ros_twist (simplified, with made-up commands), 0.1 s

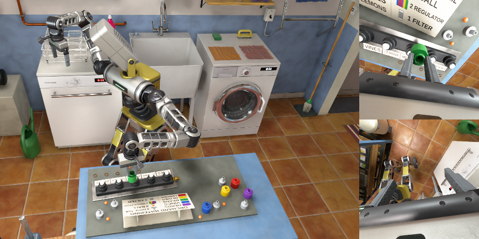R 251 -316 418, 0 0 -100, 0 -100 0, 110. L 379 385 177, 0 0 -100, 88 -48 0, 25. Base. Camera 991 1098 1316, -60 -46 -65, -66 75 8

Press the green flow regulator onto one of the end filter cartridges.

right_twist: {linear: {x: 0.000, y: 0.000, z: 0.000}, angular: {x: 0.00, y: 0.00, z: 0.00}}
right_gripper: {position: 0.110}
left_twist: {linear: {x: 0.166, y: -0.173, z: 0.036}, angular: {x: 0.00, y: 0.00, z: 0.00}}
left_gripper: {position: 0.001}
cmd_vel: {linear: {x: 0.000, y: 0.000}, angular: {z: 0.00}}
